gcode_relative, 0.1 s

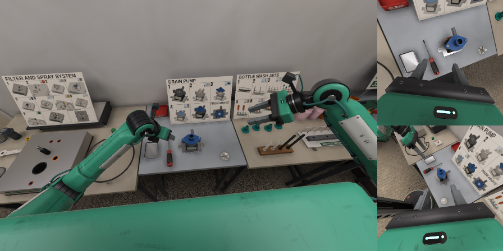R 446 -279 1233, 28 67 -69, 93 -37 3, 55. L 490 65 1075, 32 -29 -90, -48 -87 11, 65. Base. Head -5 53. Camera 129 -9 1622, 60 -6 -80, -9 -100 0

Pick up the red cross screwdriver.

T1 G91 G1 X0.8 Y4.6 Z-6.4 A0.5 B0.2 C1.3 S54.6
T2 G91 G1 X-2.1 Y2.9 Z-20.4 A1.2 B1.0 C5.4 S65.4
